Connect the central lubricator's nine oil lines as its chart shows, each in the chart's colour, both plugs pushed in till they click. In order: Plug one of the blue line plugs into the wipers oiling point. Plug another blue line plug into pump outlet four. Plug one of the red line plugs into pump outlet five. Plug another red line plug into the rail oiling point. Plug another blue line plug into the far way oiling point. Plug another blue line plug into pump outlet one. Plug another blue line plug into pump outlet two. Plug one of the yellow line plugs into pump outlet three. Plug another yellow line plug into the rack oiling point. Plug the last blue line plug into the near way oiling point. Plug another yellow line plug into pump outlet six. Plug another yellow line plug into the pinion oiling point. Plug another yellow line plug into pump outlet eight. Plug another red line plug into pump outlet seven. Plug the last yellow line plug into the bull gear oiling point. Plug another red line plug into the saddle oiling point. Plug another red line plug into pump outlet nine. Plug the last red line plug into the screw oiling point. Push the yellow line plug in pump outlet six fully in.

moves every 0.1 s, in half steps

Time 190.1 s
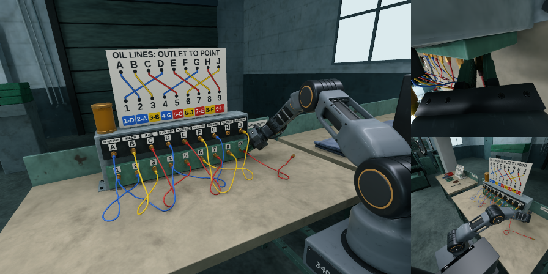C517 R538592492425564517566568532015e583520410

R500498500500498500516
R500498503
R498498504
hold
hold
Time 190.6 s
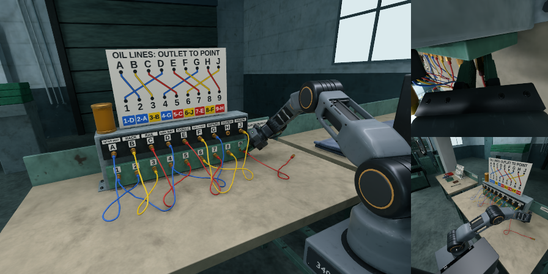C517 R538592492425564515565568532021e583521410

hold
hold
R517492501
R536476494501502499500
R560454485502508496500
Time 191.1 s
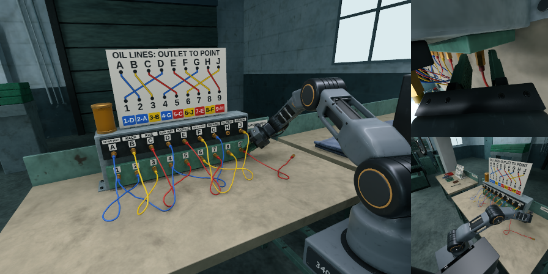C517 R542589492425564516566568533031e585518408

R578440481503516489500
R592444490506532478500
R599454500508548468500
R602472509505554462500
R600490513501554460500
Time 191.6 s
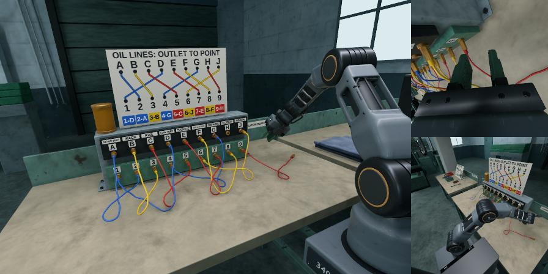C517 R567576490452577541586549509031e591499394

R593504514498552463500
R583512512497548467500
R572520509494544470500
R565530508491540473500
R559546507488540473500
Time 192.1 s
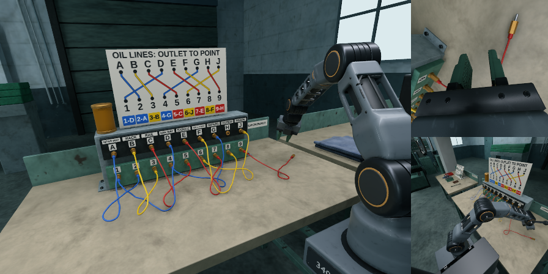C517 R587580492493587549592524470031e590498393

R556560507487542474500
R545566510488540476500
R534566509489532480500
R522554509495518489500
R513536507499508496500
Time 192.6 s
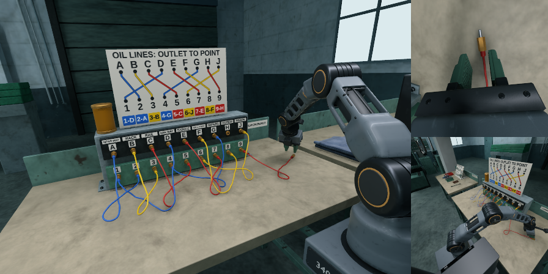C517 R600596494526590535580501439031e589510404

R504518504499502499500
hold
R500500500
hold
R501500501
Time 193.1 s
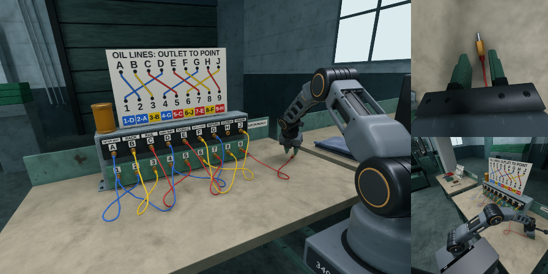C517 R601599495527590534579500438031e589512405

R505510506
R511522509501500501500
R512528510
R512524510
R507518507
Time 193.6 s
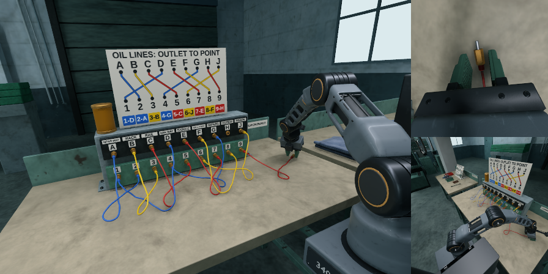C517 R604604498527590535579501438031e590516408

R504510504
hold
hold
R500500500500500500469
hold
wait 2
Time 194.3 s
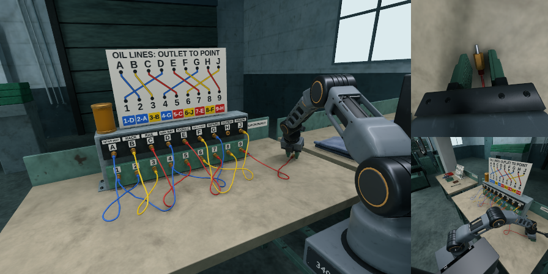C517 R604606498527590535579501438026e591517408

hold
hold
hold
hold
R499478496
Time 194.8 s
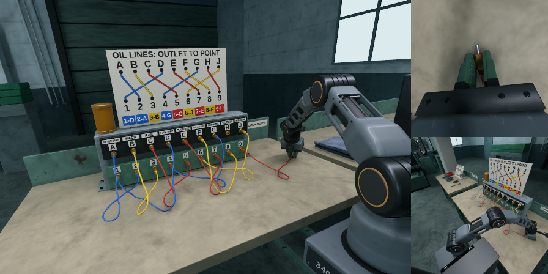C517 R604606498527590535579501438015e591517408

R496450490500496500500
R488420478500488500500
R478402465500478500500
R465396454499470499500
R452402443497466500500
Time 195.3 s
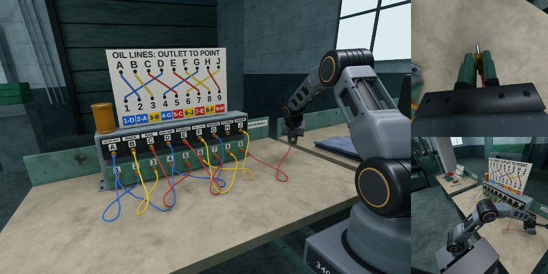C517 R598581489520590539589500454015e590501396

R434416439499462501500
R418430437499460501500
R403448441499458499500
R391464443499456499500
R383478448499454501500
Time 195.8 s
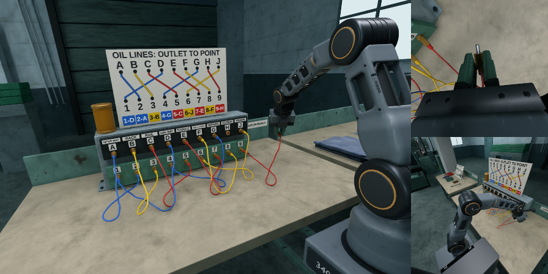C517 R576567475506590544599499487015e585487377

R378486455499454501500
R375492467499458501500
R372496478499460501500
R373500499499462501500
R381502519500466500500
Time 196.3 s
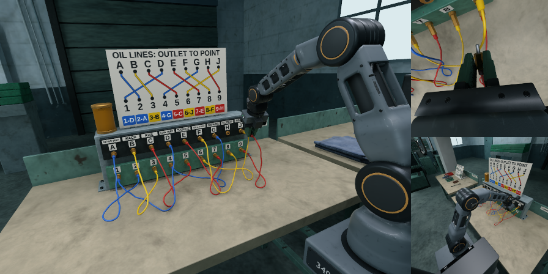C517 R538564469488590541596500529015e577487374

R403508537500474500500
R426512547499480501500
R452514542
R474514530501496501500
R488508517
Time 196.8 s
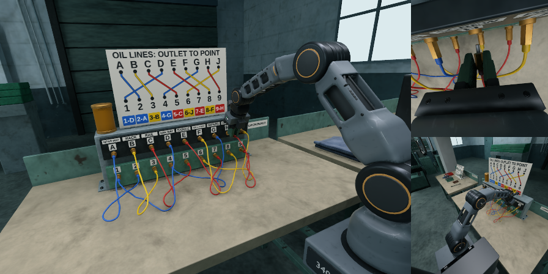C517 R524567478483590539591500541015e568496386

hold
hold
hold
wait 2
R499500501
R497500506
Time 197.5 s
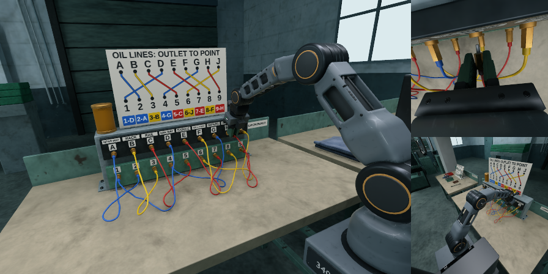C517 R524567479482590539591500541015e568497386

R497500508
R498500507
R497498508
R495498510
R495500510
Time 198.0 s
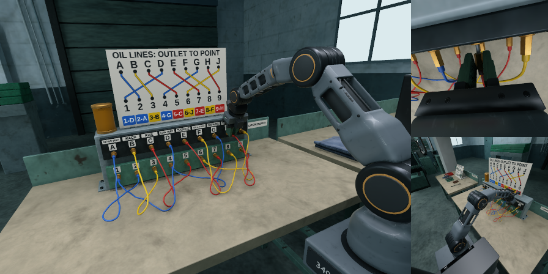C517 R523567482482590539591500541015e567499388

R495500510
R494500511
R494498511
R493498513
R493498513
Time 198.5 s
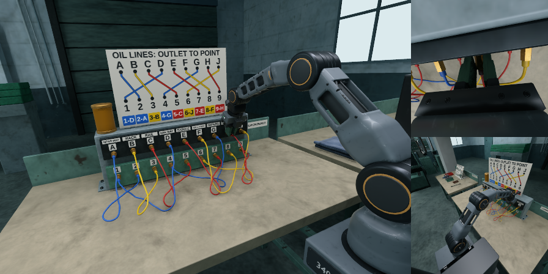C517 R522567484483591538591500541015e566501390

R492498515
R491500517
R492498515
R494498511
R496498507
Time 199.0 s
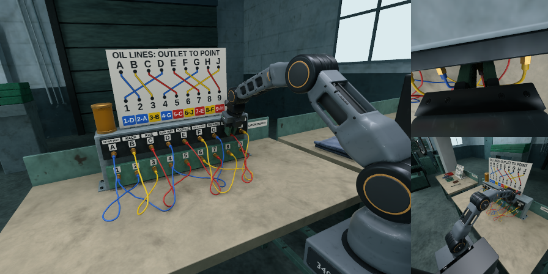C517 R521567485483591538591500541015e565503392

R497498503
R499498499
R500498497
R502498496
hold
hold
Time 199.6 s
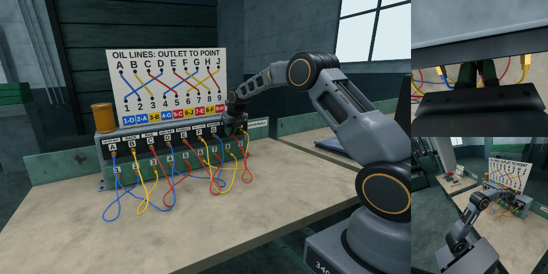C517 R521567485482590540591500541015e566501391

R500498500500500500516
R499498501
hold
hold
hold
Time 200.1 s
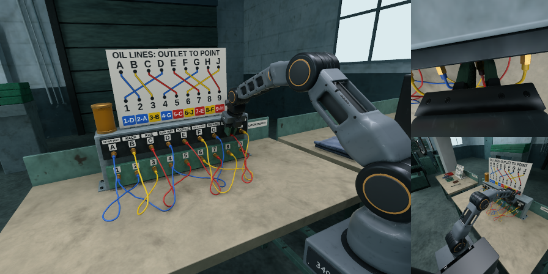C517 R521567485482590540591500541017e566502391

hold
hold
R506486492500500500530
R513468479
R530456456497500497500
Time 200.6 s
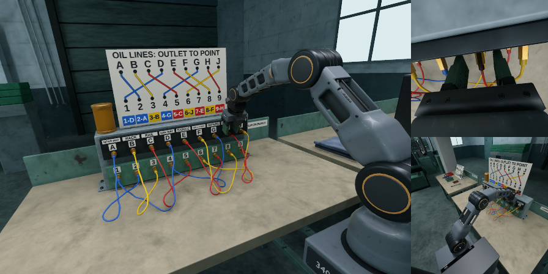C517 R522564483482590540591500541048e567499388

R546452435494500497500
R562452423492500497500
R572452419489500494500
R577452424486500494500
R579450429487500495500
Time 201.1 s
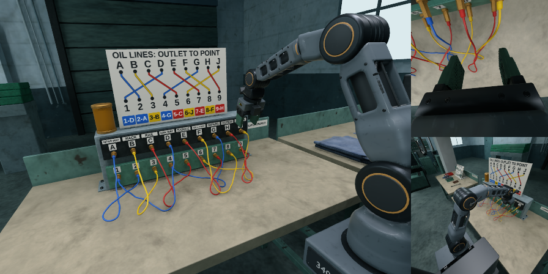C517 R537552465485593534591500541061e578485370

R580448436487502495500
R575448440489502494500
R562458450490500495500
R549466459
R536476471494500497500
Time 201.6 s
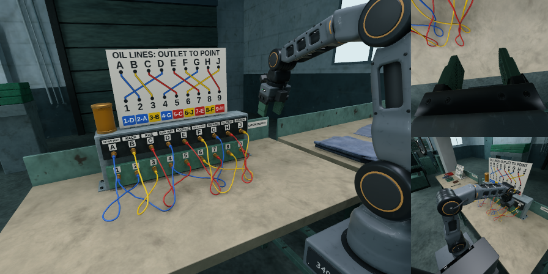C517 R557538447488596525591500541061e587479354

R525484480
hold
R503498497
hold
hold
R482510498503500500468
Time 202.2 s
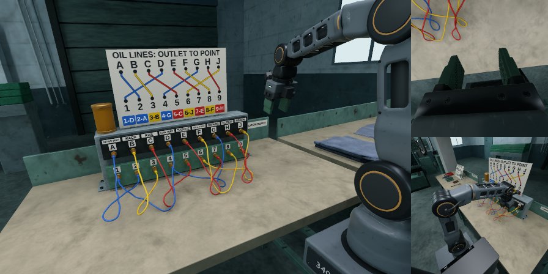C517 R561536444490597524591500540061e588478351

R458522496506500503500
R429536492511500506500
R410548489517500509500
R396554488522500509500
R390556488524502511500
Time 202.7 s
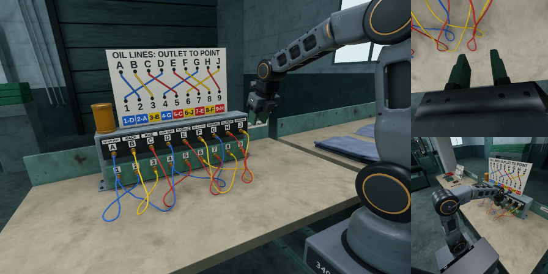C517 R540547443485592536592499540031e585479352

R390556488525500512500
R393556488526500514500
R394554487524500513500
R397552490521498511500
R414552496515498508500
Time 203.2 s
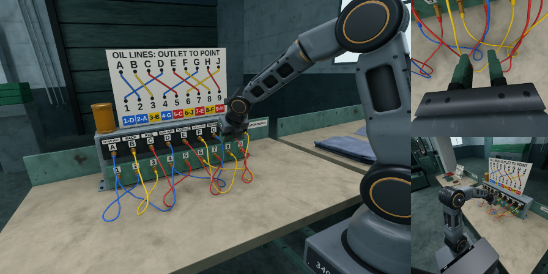C517 R511562440477580556592499540029e573482358

R435548504511500506500
R459536511507500504500
R478526515
R493514510
hold
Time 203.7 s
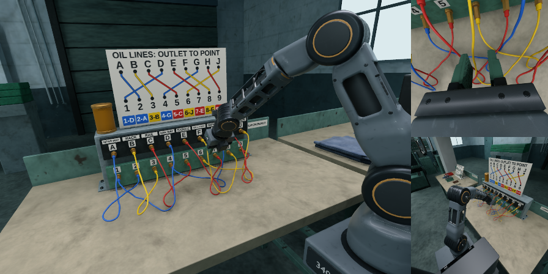C517 R500571443474576560592500540029e565486364

R500500500
hold
R499502501
R490508507501500501500
R478518515504500502500
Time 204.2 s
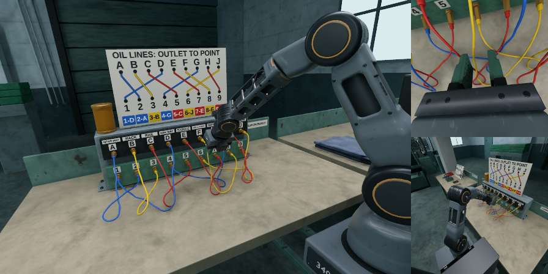C517 R499571444474575560592500540029e564487365

R475528520
R478534523
R481538529
R483540535
R489540535
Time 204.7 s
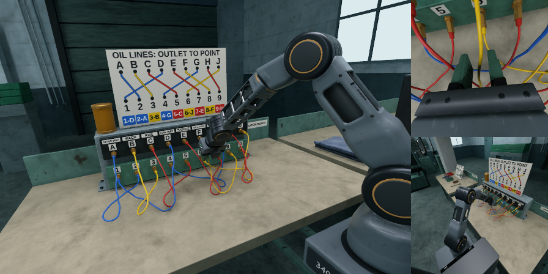C517 R494580450474574561592500540029e556494373

R495538535
R496536534
R498532530
R498524524
R499516517
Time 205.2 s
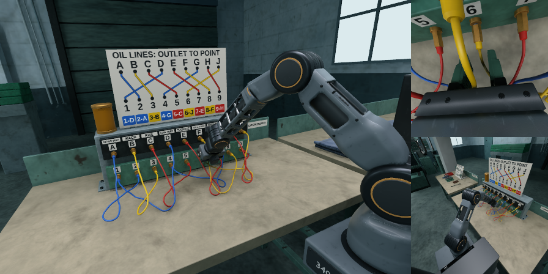C517 R492591460474574562592500540029e552501381

R500510511
R498506507
hold
hold
hold
